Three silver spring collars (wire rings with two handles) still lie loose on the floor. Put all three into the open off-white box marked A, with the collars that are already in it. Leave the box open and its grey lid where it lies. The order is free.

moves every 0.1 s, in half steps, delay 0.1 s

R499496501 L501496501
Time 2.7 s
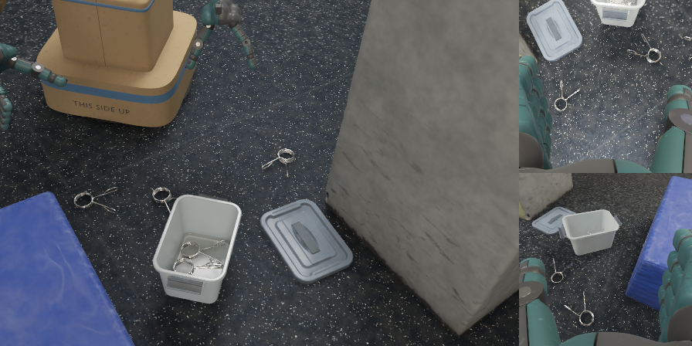C547 R369752540577541451448495415156t500404681i543593684m514593684r486593684l457593684e316737654 L489762607508582443400507497156t500597680i543407683m514407683r486407683l457407683e534660690

R499494501 L500498503e500504497
L500504503e500510494
Re498514493 L500510503e501512490
R500494500e497522492 L501518501e502514483
Re494528489 L499524501e501518479
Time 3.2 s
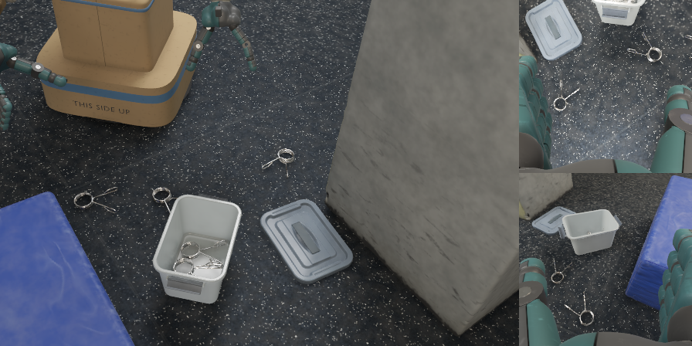C547 R368752540577541451448495415156t500404681i543593684m514593684r486593684l457593684e316739654 L490765607508582443400507497156t500597680i543407683m514407683r486407683l457407683e534661689

Re493534487 L499530501e501522476
Re491536486 L497534503501500499500e501528479
Re490538485 L499540507504500498500e500534483
Re488538483 L500546511506500500500e498536484
Re488538481 L502546513506500500500e500534483
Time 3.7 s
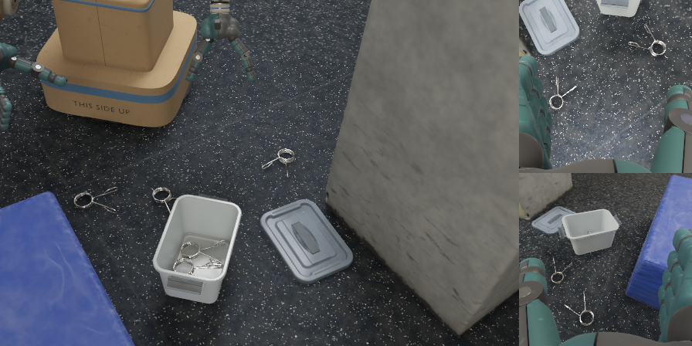C547 R368752540577541451448495415156t500404681i543593684m514593684r486593684l457593684e313751651 L489777608508584446400508497156t500597680i543407683m514407683r486407683l457407683e534669684

Re490538482 L502544513507500498500e498532482
R499498501e490534482 L502540513507500498500e500530483
Re490528485 L502534510e498526484
Re494524486 L502528510503500500500e500522486
R500498500 L502518507504500498500e500516489
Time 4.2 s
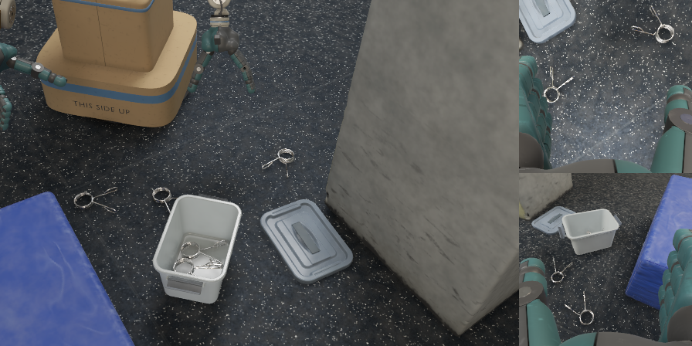C547 R368752540577541451448495415156t500404681i543593684m514593684r486593684l457593684e310759648 L490788611509586450400509498156t500597680i543407683m514407683r486407683l457407683e533676682

L502508504e501510493
R500498503 Le500504497
hold
hold
hold
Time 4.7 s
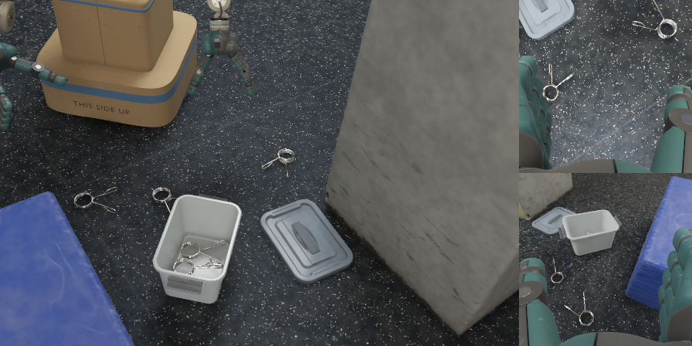C547 R369752540577541451448495415156t500404681i543593684m514593684r486593684l457593684e309761647 L490790611509587451400510498156t500597680i543407683m514407683r486407683l457407683e533678680

hold
L510498498499498499500t500495500i500505500m500505500r500505500l500505500
L522502491497494497500t500490500i500510500m500510500r500510500l500510500
L538508483496490493500t500488500i500512500m500512500r500512500l500512500
L552512477494486492500t500489500i500511500m500511500r500511500l500511500
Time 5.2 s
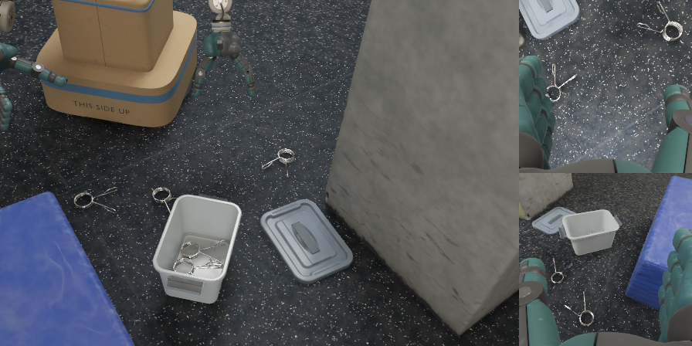C547 R369752540577541451448495415156t500404681i543593684m514593684r486593684l457593684e309761647 L495792609514586450401512493147t500588681i543416684m514416684r486416684l457416684e533680682

L571518471493482487500t500490499i500511500m500511500r500511500l500511500
L588524468491476486500t500490500i500511500m500511500r500511500l500511500
L590528472491474486500t500490500i500511500m500511500r500511500l500511500
L588530476493472487500t500490500i500511500m500511500r500511500l500511500
L590534483494468486500t500490500i500511500m500511500r500511500l500511500
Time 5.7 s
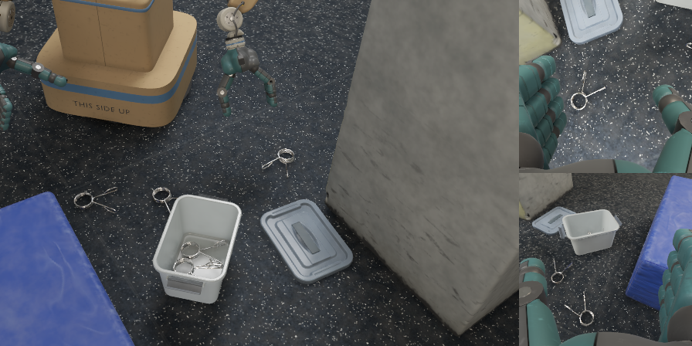C547 R369752540577541451448495415156t500404681i543593684m514593684r486593684l457593684e309761647 L515799602531580449406521474119t500576681i543431684m514431684r486431684l457431684e531690686

L592542490495466487500t500490500i500511500m500511500r500511500l500511500
L585550498497464489500t500490500i500511500m500511500r500511500l500511500
L578556505498464490500t500490500i500511500m500511500r500511500l500511500
L561564514501464493500t500490500i500511500m500511500r500511500l500511500
L544568520504464496500t500490500i500510500m500510500r500510500l500510500
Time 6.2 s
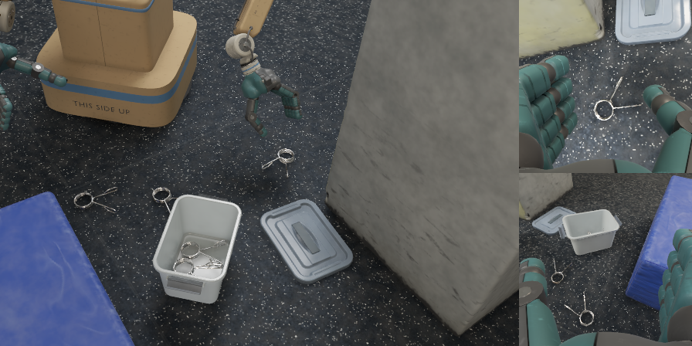C547 R369752540577541451448495415156t500404681i543593684m514593684r486593684l457593684e309761647 L538814600554575462421528445090t500563681i543447684m514447684r486447684l457447684e523712690

L528576523507466498500t500490500i500505500m500505500r500505500l500505500
L515582528507466501500t500490500i500504500m500504500r500504500l500504500
L499574527509470503500t500499499
L489560523509478503500t500494499i500505499m500505499r500505499l500505499
L488538516506486503500t500496500i500501500m500501500r500501500l500501500
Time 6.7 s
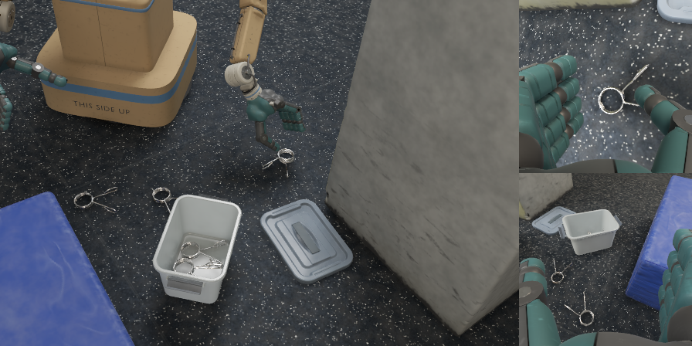C547 R369752540577541451448495415156t500404681i543593684m514593684r486593684l457593684e309761647 L543835607561577484440532426072t500553681i543455684m514455684r486455684l457455684e510735686

L490524513504492504500t500495500
L495510506503496503500t500496500i500501500m500501500r500501500l500501500
Li500499500m500499500r500499500l500499500
hold
L500496500t500499500
hold
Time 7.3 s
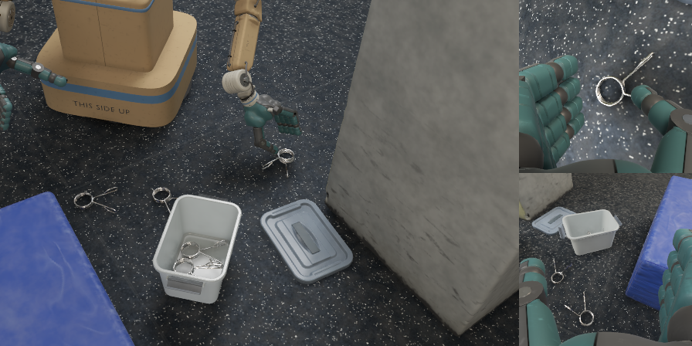C547 R369752540577541451448495415156t500404681i543593684m514593684r486593684l457593684e309761647 L542840609561579490444534424066t500548681i543456684m514456684r486456684l457456684e506740683

hold
L500494500
L500492500
hold
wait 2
L506506500
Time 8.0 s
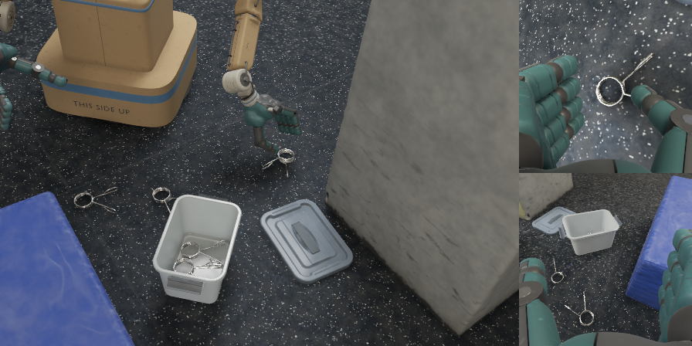C547 R369752540577541451448495415156t500404681i543593684m514593684r486593684l457593684e309761647 L542840609561579490444534424066t500548681i543456684m514456684r486456684l457456684e506740683

L516520498499498499500
L527534498
L531542499500498500500
L526542502
L517538500
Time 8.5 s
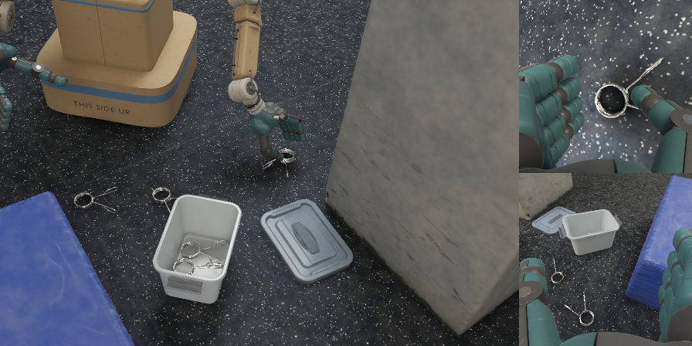C547 R369752540577541451448495415156t500404681i543593684m514593684r486593684l457593684e309761647 L548849609561579491445534423066t500548681i543456684m514456684r486456684l457456684e504743679

L508532500
L503526500t500497500i500503500m500503500r500503500l500503500
L499518501i500501500m500501500r500501500l500501500
L499512501t500491498i500504499m500504499r500504499l500504499
Lt500485497i500507499m500507499r500507499l500507499
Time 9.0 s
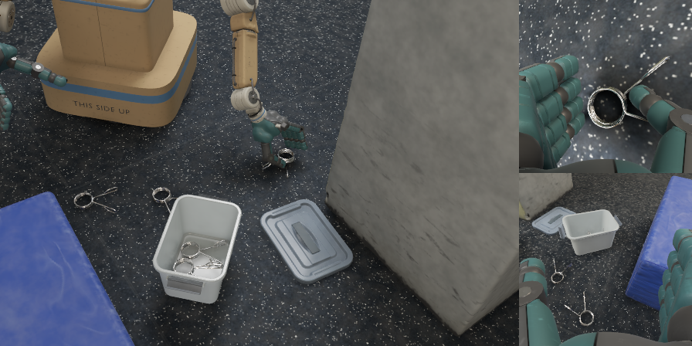C547 R368752540577541451448495415156t500404681i543593684m514593684r486593684l457593684e309761647 L549857608561579490445533423062t500545680i543457684m514457684r486457684l457457684e500748674

R500498500 L502506507t500485497i500508499m500508499r500508499l500508499
Lt500503501i500500501m500500501r500500501l500500501
Lt500508503
Lt500511503
Lt500511503i500499500m500499500r500499500
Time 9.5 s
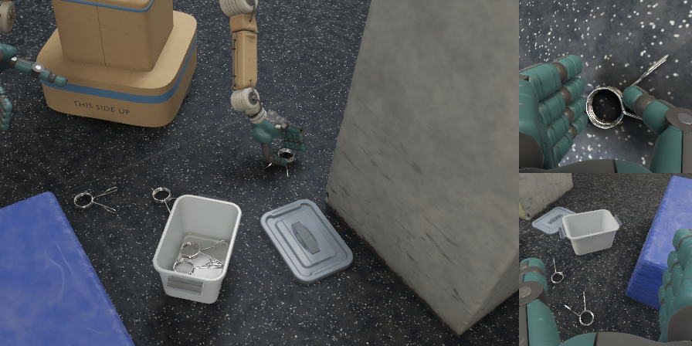C547 R369752540577541451448495415156t500404681i543593684m514593684r486593684l457593684e309761647 L549858609561579491445533423050t500537679i543461684m514461684r486461684l457461684e499748674

Lt500512503
Lt500498502i500507500m500507500r500507500l500507500
Lt500501501i500512500m500512500r500512500l500512500
Lt500500501i500503500m500503500r500503500l500503500
Lt500495499i500501499m500501499r500501499l500501499
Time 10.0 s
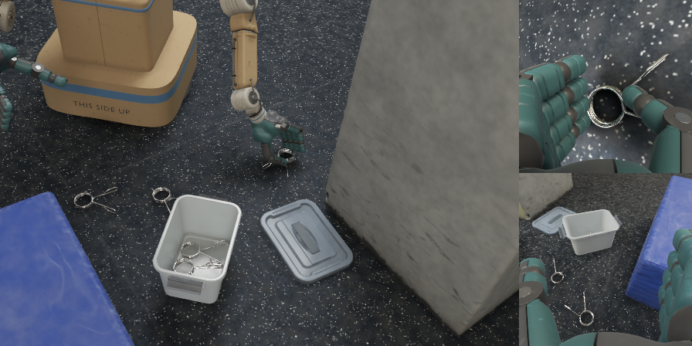C547 R369752540577541451448495415156t500404681i543593684m514593684r486593684l457593684e309761647 L549857608561579490445533423042t500536680i543467684m514467684r486467684l457467684e499748674

Lt500487496i500502498m500502498r500502498l500502498
Lt500481494i500507498m500507498r500507498l500507498
hold
Lt500483495i500508498m500508498r500508498l500508498
L502494504
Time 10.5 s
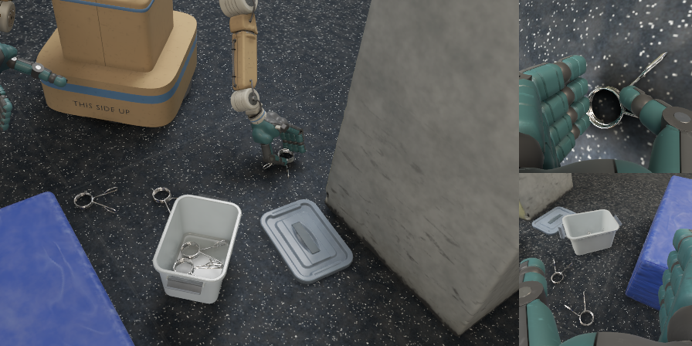C547 R369752540577541451448495415156t500404681i543593684m514593684r486593684l457593684e309761647 L549858608561579491445533423039t500532679i543467683m514467683r486467683l457467683e499748673

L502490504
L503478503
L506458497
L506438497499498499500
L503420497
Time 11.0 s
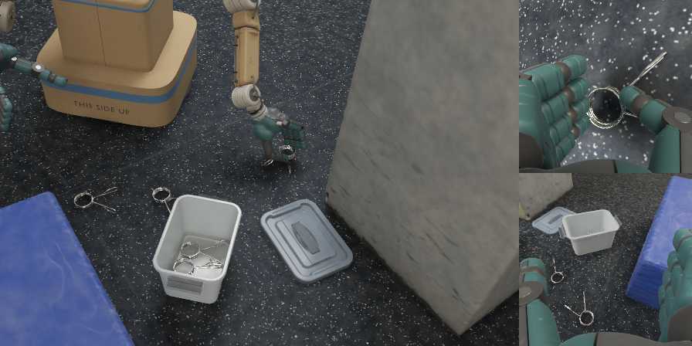C547 R369752540577541451448495415156t500404681i543593684m514593684r486593684l457593684e309761647 L550852608561579491445534423039t500532679i543467683m514467683r486467683l457467683e502746676

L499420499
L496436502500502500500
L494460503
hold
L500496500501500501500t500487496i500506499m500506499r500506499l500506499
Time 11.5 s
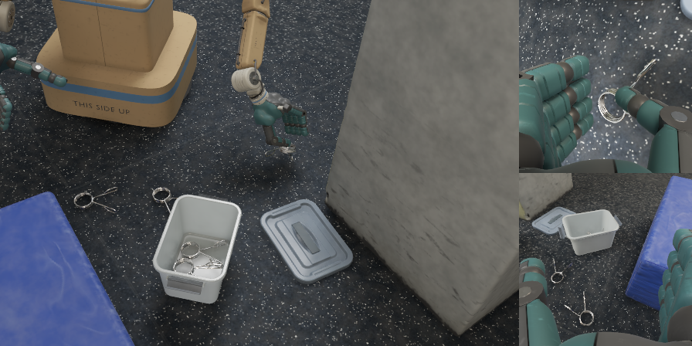C547 R368752540577541451448495415156t500404681i543593684m514593684r486593684l457593684e309761647 L549837608561579491445533423025t500523676i543472682m514472682r486472682l457472682e511736681

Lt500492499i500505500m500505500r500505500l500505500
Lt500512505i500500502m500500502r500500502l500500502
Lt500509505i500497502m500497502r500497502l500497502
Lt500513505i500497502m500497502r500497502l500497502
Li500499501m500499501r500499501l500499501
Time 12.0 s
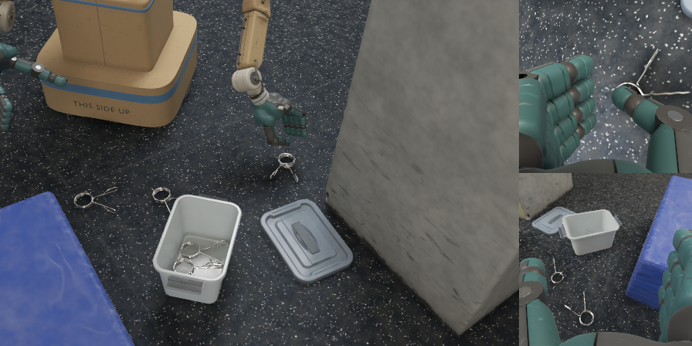C547 R369752540577541451448495415156t500404681i543593684m514593684r486593684l457593684e309761647 L549837608561579491445534424023t500523678i543474683m514474683r486474683l457474683e511735681

hold
hold
L500496500500502500500t500507501i500494500m500494500r500494500l500494500
L500498500500506500500t500512500i500489500m500489500r500489500l500489500
L501500499500514500500t500517500i500484500m500484500r500484500l500484500
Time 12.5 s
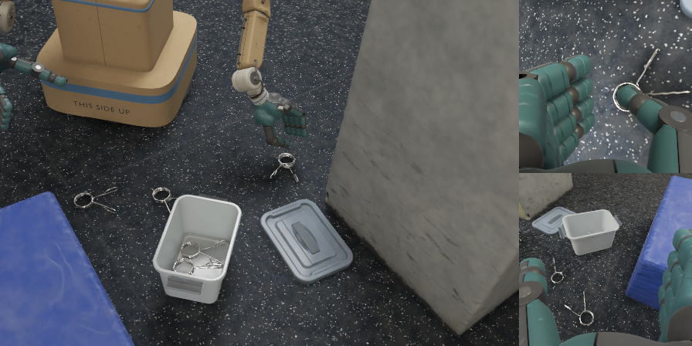C547 R369752540577541451448495415156t500404681i543593684m514593684r486593684l457593684e309761647 L549837608561579491444534424034t500531680i543471684m514471684r486471684l457471684e511735681

L500504497500522500500t500515500i500487500m500487500r500487500l500487500
L498504496497530500500
L496504496497536500500
L491504497500538500500
L489504500500538500500
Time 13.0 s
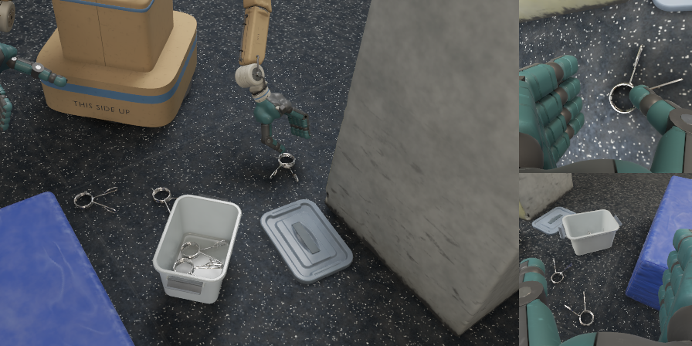C547 R369752540577541451448495415156t500404681i543593684m514593684r486593684l457593684e309761647 L549839607556579475427533441064t500546680i543456684m514456684r486456684l457456684e511733686

L487502502500538500500
L485502505500536500500
L482500505500534500500
L480500506500532500500
L483498506499524501500
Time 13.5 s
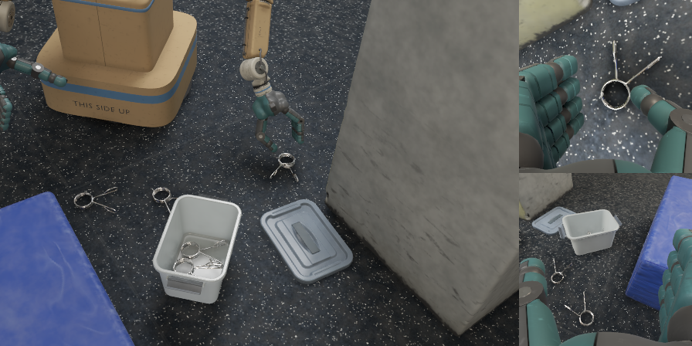C547 R369752540577541451448495415156t500404681i543593684m514593684r486593684l457593684e309761647 L544841607543579456410534472065t500547680i543456684m514456684r486456684l457456684e511729694

L490496505497514500500
L496496502500508500500
hold
L501496501
hold
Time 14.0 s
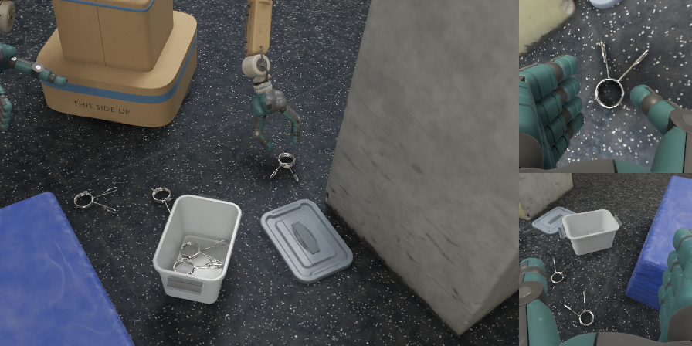C547 R369752540577541451448495415156t500404681i543593684m514593684r486593684l457593684e309761647 L542841608540579453408534479065t500547680i543456684m514456684r486456684l457456684e511728695

hold
hold
L507508496
L512520490499498499500
L518536484
L522544480
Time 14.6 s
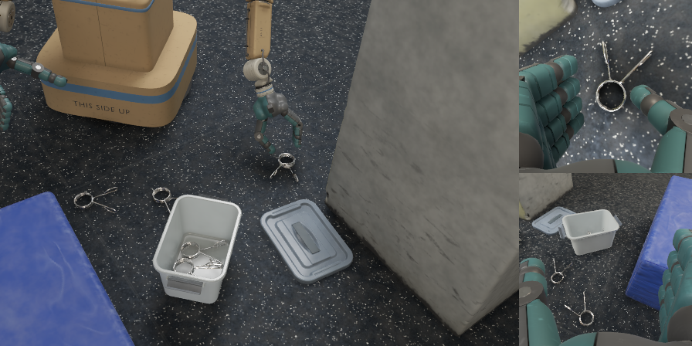C547 R369752540577541451448495415156t500404681i543593684m514593684r486593684l457593684e309761647 L545845606540579453408534478065t500547680i543456684m514456684r486456684l457456684e510730693

L517540485500498500500
L508532491
L503528497
L501524499t500497500i500503500m500503500r500503500l500503500
L500516500i500501500m500501500r500501500l500501500
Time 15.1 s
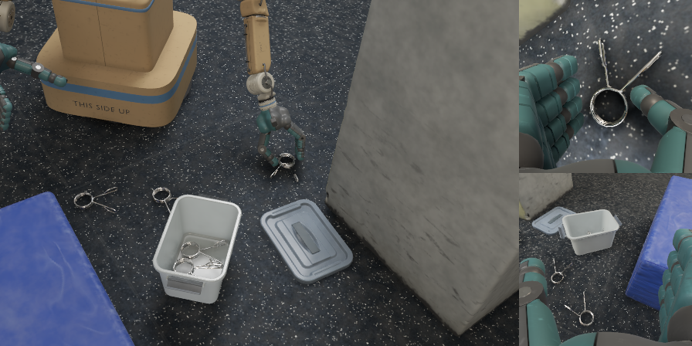C547 R369752540577541451448495415156t500404681i543593684m514593684r486593684l457593684e309761647 L548856603541578453409534477064t500546680i543456684m514456684r486456684l457456684e505741684

L499512501t500492498i500504499m500504499r500504499l500504499
Lt500486498i500507499m500507499r500507499l500507499
L504508504t500487498i500507499m500507499r500507499l500507499
Lt500503501i500500501m500500501r500500501l500500501
Lt500508503i500498501m500498501r500498501
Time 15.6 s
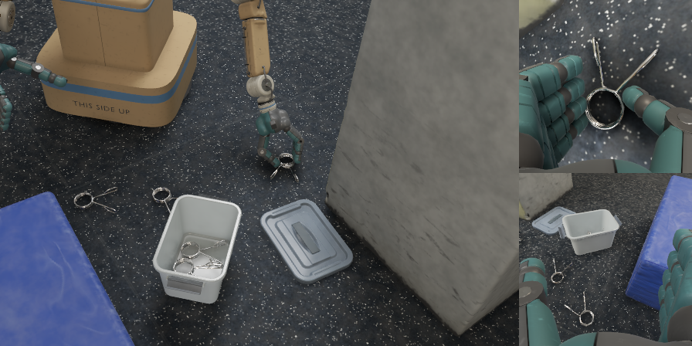C547 R368753540577541451448495415156t500404681i543593684m514593684r486593684l457593684e309761647 L547858602539579453408532477046t500535678i543463683m514463683r486463683l457463683e504742684

Lt500511503l500497501
Lt500505503i500503500m500503500r500503500l500503500
Lt500503502i500509500m500509500r500509500l500509500
Lt500502501i500504500m500504500r500504500l500504500
Lt500497499i500500499m500500499r500500499l500500499
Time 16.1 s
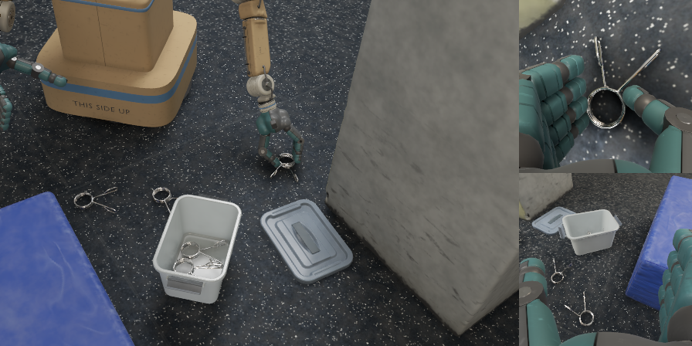C547 R369752540577541451448495415156t500404681i543593684m514593684r486593684l457593684e309761647 L547857603540579453408532477045t500537680i543466684m514466684r486466684l457466684e504741684

Lt500490498i500501499m500501499r500501499l500500499
Lt500483496i500505498m500505498r500505498l500505498
Ll500506498
Lt500484496i500508498m500508498r500508498l500509498
Li500508499m500508499r500508499
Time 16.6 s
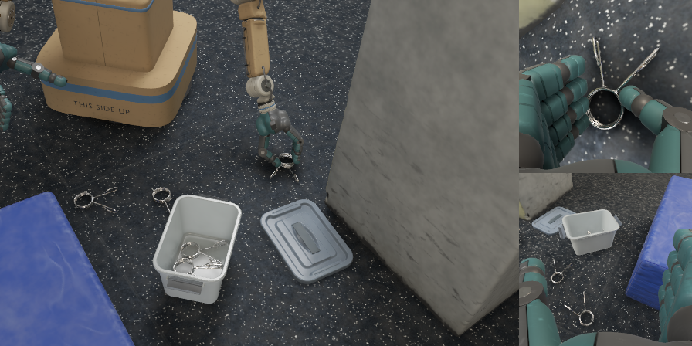C547 R369752540577541451448495415156t500404681i543593684m514593684r486593684l457593684e309761647 L547858602540579453408533477040t500532678i543466683m514466683r486466683l457466683e504742683

L506494503
L506486503
L507468501
L507450498499500499500
L507428498
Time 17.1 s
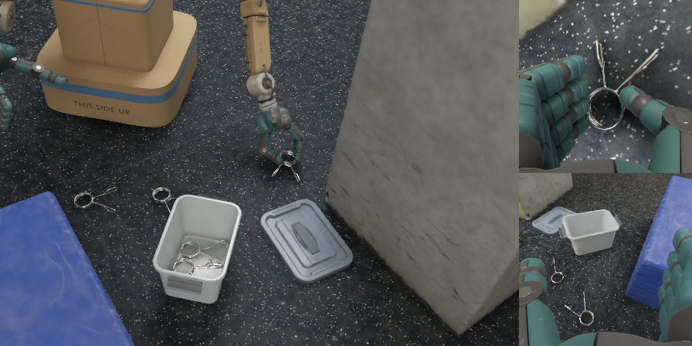C547 R369752540577541451448495415156t500404681i543593684m514593684r486593684l457593684e309761647 L549853603541578453409534477040t500532678i543466683m514466683r486466683l457466683e507738686

L501416499
L496426502
L493448502
L494472500
L499488501
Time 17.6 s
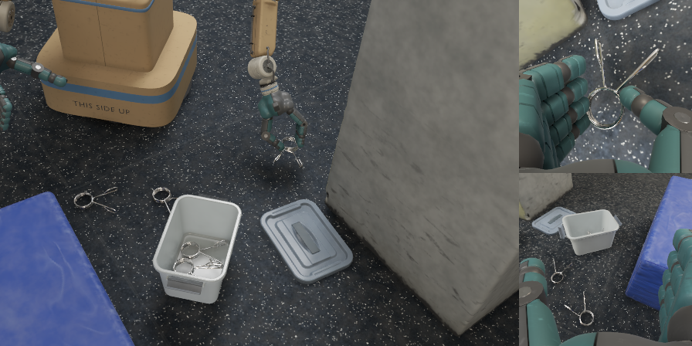C547 R368752540577541451448495415156t500404681i543593684m514593684r486593684l457593684e309761647 L548837603541578453409534477040t500532679i543466683m514466683r486466683l457466683e515726691

hold
hold
L497496489
L494494475499498501500
L489490454496494504500
